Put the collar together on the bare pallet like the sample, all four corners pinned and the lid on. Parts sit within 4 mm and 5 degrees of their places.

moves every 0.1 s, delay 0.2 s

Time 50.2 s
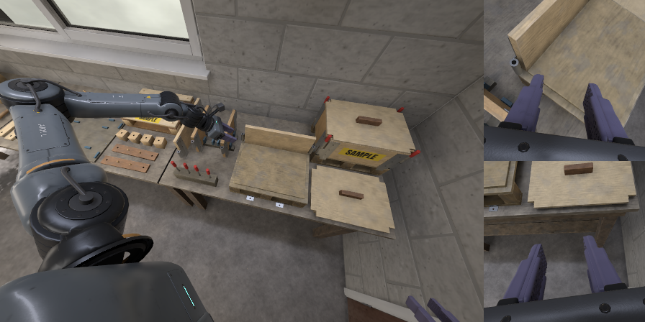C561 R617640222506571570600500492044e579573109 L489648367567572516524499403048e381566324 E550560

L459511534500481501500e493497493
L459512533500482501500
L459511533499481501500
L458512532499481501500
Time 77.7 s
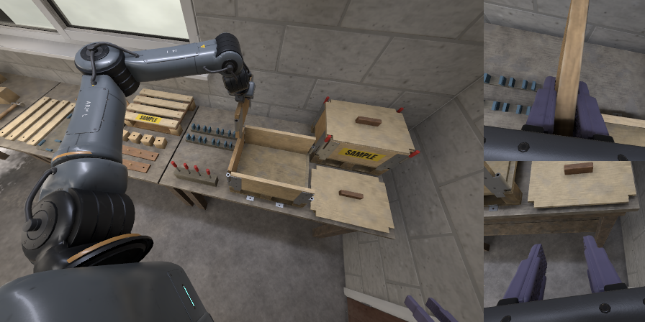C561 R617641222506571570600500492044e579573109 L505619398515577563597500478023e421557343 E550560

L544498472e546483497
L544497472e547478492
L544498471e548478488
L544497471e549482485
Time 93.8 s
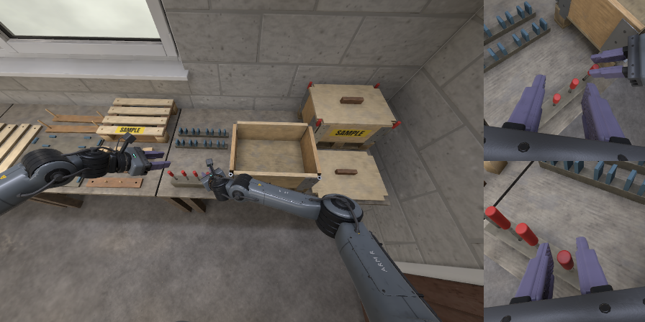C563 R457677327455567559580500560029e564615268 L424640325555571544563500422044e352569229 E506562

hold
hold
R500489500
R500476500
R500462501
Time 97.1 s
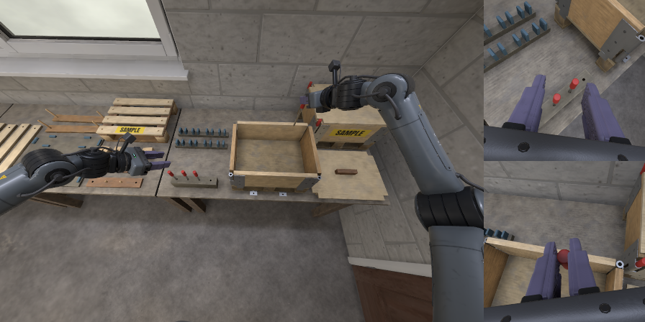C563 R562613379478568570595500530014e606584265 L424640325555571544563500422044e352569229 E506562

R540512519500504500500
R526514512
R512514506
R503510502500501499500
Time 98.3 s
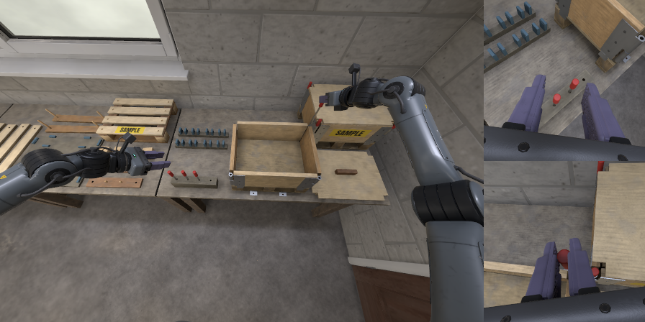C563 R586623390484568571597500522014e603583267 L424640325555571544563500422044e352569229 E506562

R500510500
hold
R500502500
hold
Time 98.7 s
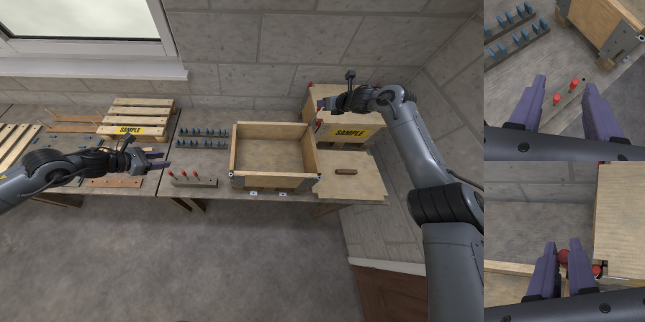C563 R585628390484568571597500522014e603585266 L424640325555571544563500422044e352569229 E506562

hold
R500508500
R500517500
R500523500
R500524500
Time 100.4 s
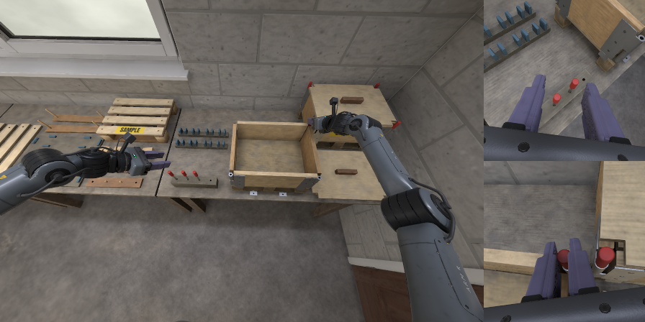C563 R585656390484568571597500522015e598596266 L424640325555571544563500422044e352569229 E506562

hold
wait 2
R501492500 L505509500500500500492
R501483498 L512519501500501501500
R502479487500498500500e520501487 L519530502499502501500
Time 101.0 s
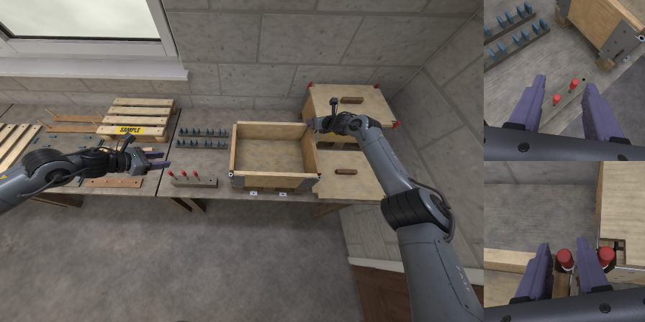C563 R585656390484568571597500522029e598596266 L424640325555571544563500422044e352569229 E506562

R502481473499495500500 L524539502499502501500
R503486459499493500500 L526544501499501502500
R503489451499492500500 L525542501499501502500
R503492448499492500500 L519532501
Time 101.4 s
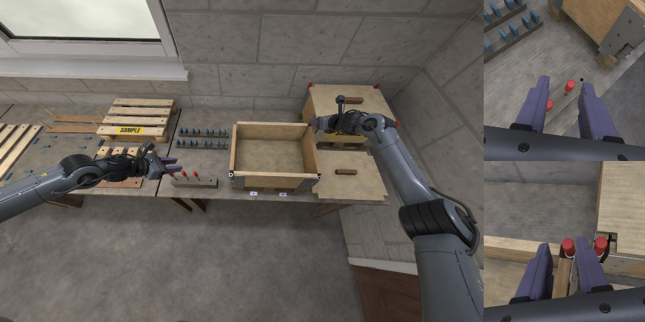C563 R586649384482569570597500526029e606597260 L432653326555572542561500421036e355570240 E506562

R503494447500491500500 L513521501500501500500
R502496447500491501500 L506510500
R502496447499491501500
R503496447499491500500
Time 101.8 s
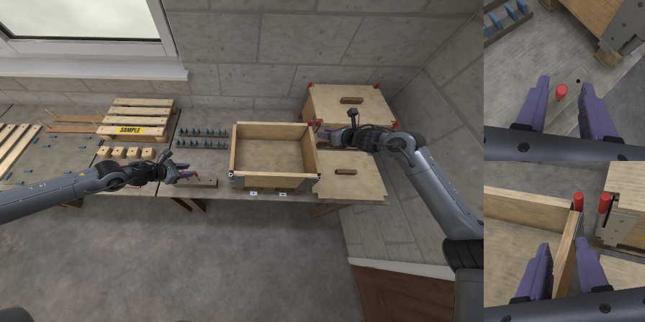C563 R588644359473569567592499539029e623597242 L441668326555573540560500420036e361573251 E506562

R503497446499491500500
R503497446499491500500
R503496447499491500500
R503496448499491501500
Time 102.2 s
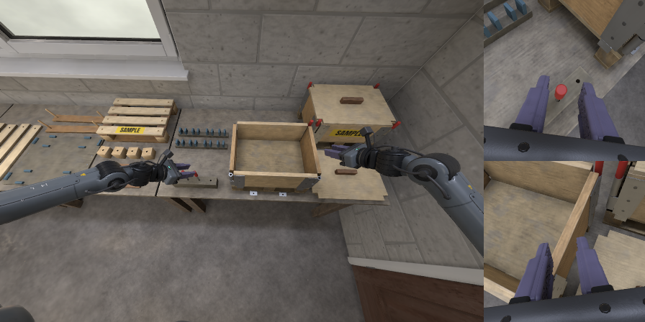C563 R589642335465570562587499550029e635592223 L441668326555573541560500420036e361573252 E506562

R503496450499491501500
R502497460499493500500 L500501500
R501498474500495500500
R500499488500497501500
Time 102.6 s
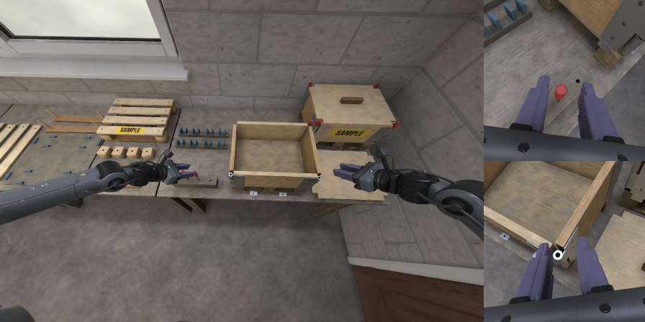C563 R591641313457571556580499561029e641580204 L441668326555573541560500420036e361573252 E506562

R501500496
hold
hold
L502505501500500501500
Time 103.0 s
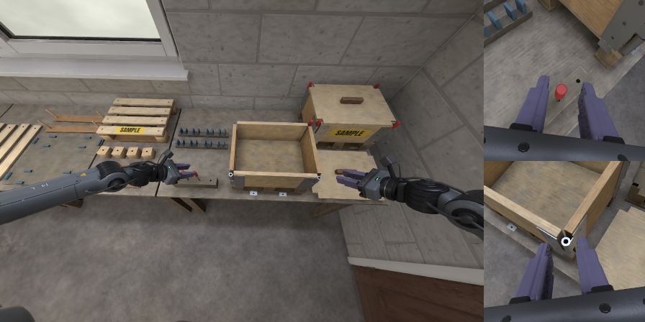C563 R591640308455571555577500563029e642574199 L441668326555573541560500420036e361573252 E506562

L504511503
L506516505
L506519505500500500464
L505517505
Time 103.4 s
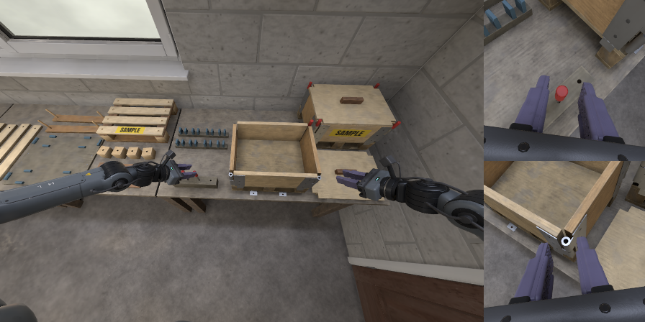C563 R591640308455571555577500563029e642574199 L442672327554574541560500420036e363574254 E506562

L504512503
L502506502
hold
hold
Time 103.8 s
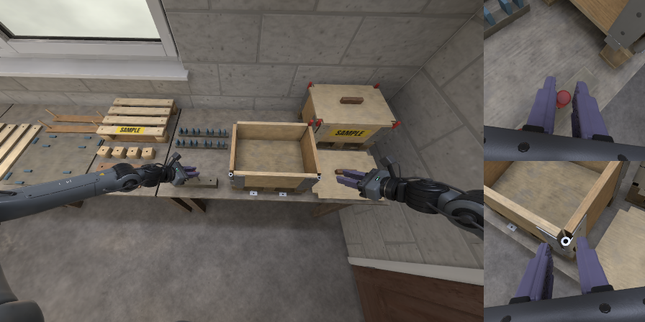C563 R591640308455571555577500563029e642574199 L444678329554574540560500420016e366577259 E506562

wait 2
L499489500
L499477500
L500464502
L501456501500501501500
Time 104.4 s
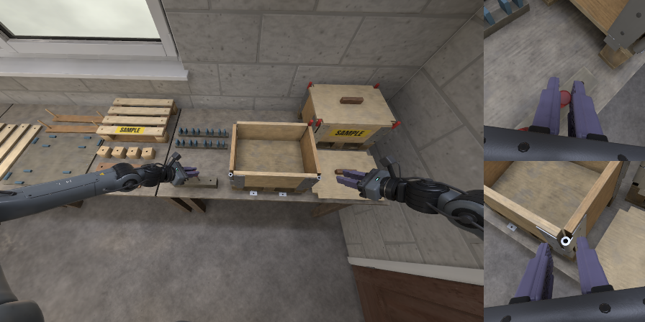C563 R591640308455571555577500563029e642574199 L444677328554574540560500420015e366577258 E506562

L506457499500502501500
L513461497500503500500
R500500500 L524462496500505499500
L532461494500507500500
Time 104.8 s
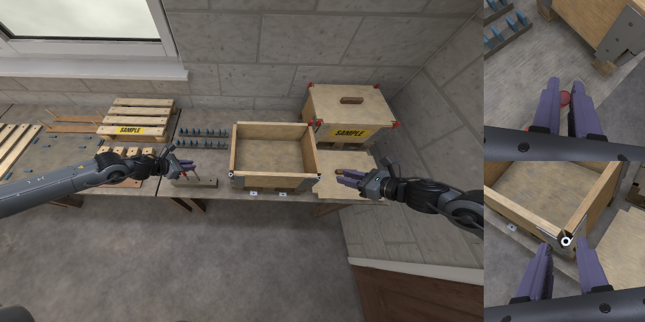C563 R591640308455570555577500563029e642574199 L445659329554574540559501419015e362571253 E506562

L536461493500508500500
L538462493500508500500e511482516
L539463493500508500500
L539464493500508500500
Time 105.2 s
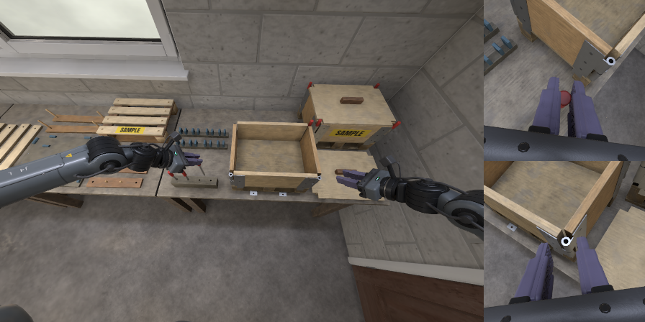C563 R591640308455571555577500563029e642574199 L458642326558574535551501414015e364566256 E506562

L539466492500508500500
L540467492500509500500
L537474493500508500500e522482519
L531483494500507500500
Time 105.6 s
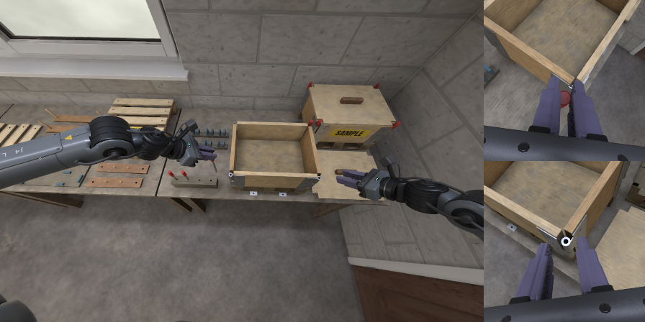C563 R591640308455571555577500563029e642574199 L475626323561574528540501408015e371558264 E506562

L519496496
L508506498500502499500
L502507499
L500502500500500500500
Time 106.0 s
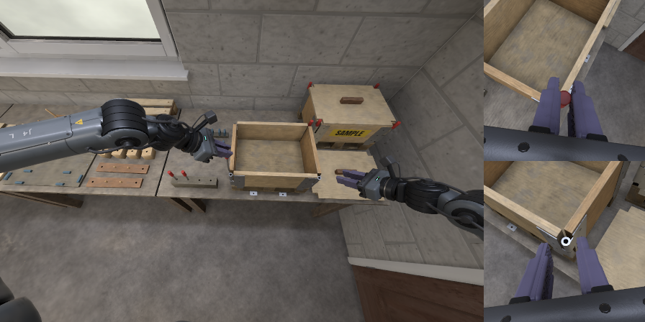C563 R591640308455571555577500563029e642574199 L488619320564574521531501405015e379552271 E506562

hold
hold
L499508500
L499516501
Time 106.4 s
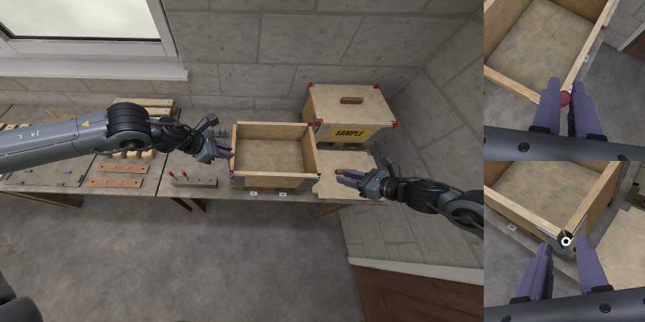C563 R591640308455571555577500563029e642574199 L489620320564574521530501405015e379553272 E506562

L500518501499500500500
L500517500
L500518500
L500520499
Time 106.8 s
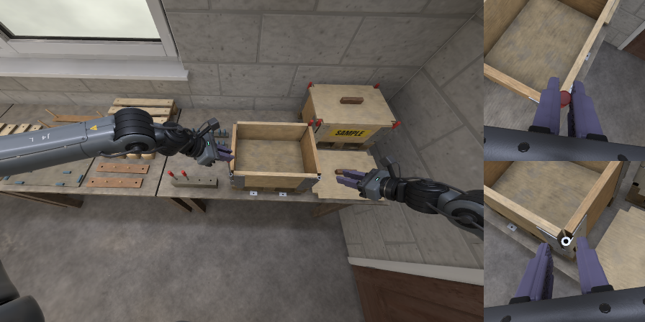C563 R591640308455571555577500563029e642574199 L489626320564574520530500405015e379556273 E506562

L500523500
L499526500
L500524500e504508504
L500521500
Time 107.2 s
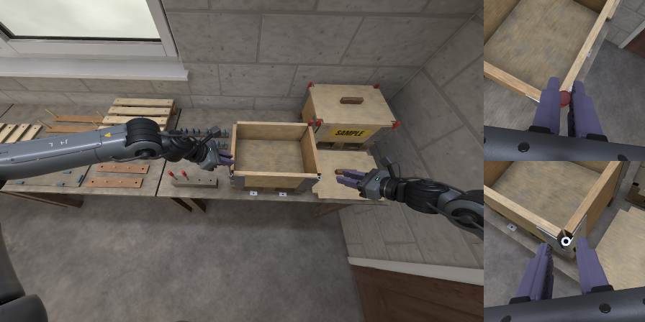C563 R591640308455571555577500563029e642574199 L489633320564574520530500405015e380560274 E506562

L500520500
L499522500
L499525500
L500526500
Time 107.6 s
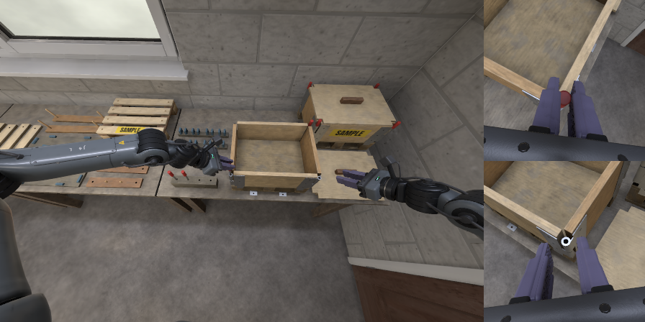C563 R591640308455571555577500563029e642574199 L489645320564574520530500405015e382565276 E506562

L500520500
L500512500500500500515
L499506500
hold
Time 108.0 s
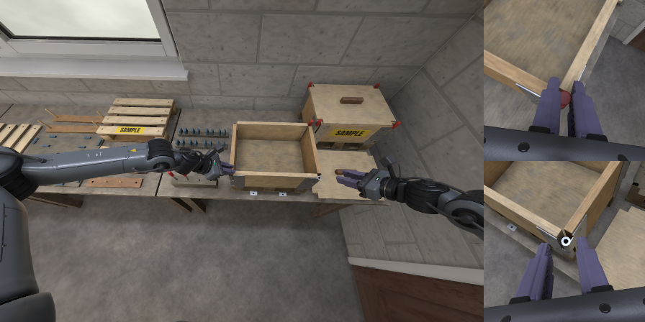C563 R591640308455571555577500563029e642574199 L489655320564574520530500405015e383570277 E506562

L500501500
hold
hold
hold
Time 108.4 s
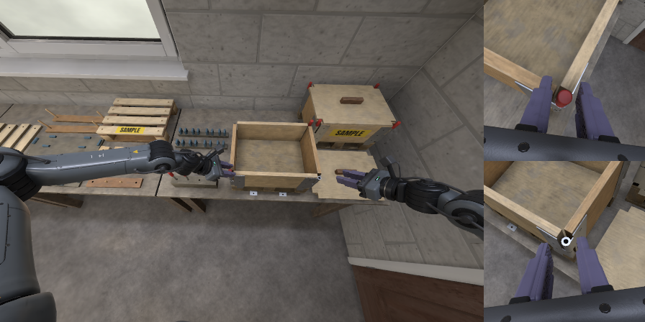C563 R591640308455571555577500563029e642574199 L489657320564574520530500405030e383571277 E506562

hold
L500492500
L498485500
L489485501
L478491502501500499506
L466499504501499498500e476497480
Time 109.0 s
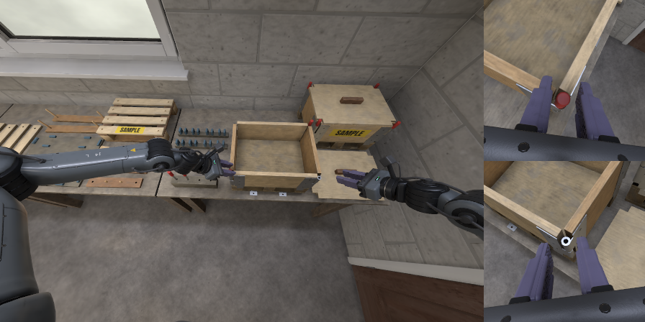C563 R591640308455571555577500563029e642574199 L488653320564574520530500405030e382569276 E506562

L456507505500499498500
L452511505500500498500
L452514505501500498500
L453516505501499498500
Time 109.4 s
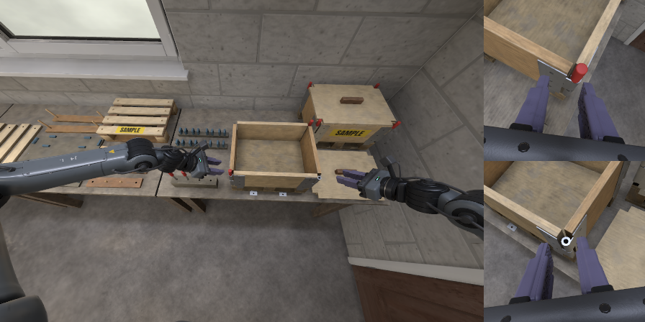C563 R591640308455571555577500563029e642574199 L474652322565573521531500405036e373568268 E506562

L453516505500499498500
L453515505500500498500
L452516505501500498500e490501484
L453516505501499498500e492502487
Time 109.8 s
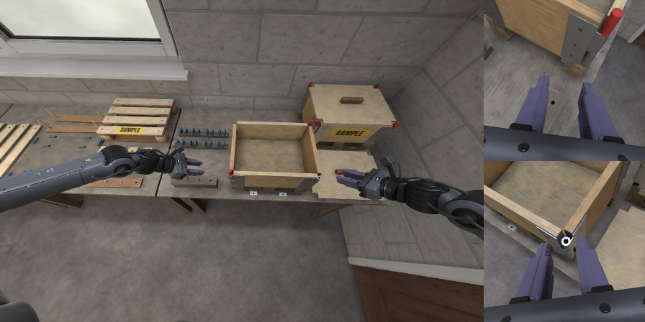C563 R591640308455571555577500563029e642574199 L453659324568570523532500405036e364571257 E506562

L457514506501499498500e493509487
L466512504
L477508502500500499500
L489504502
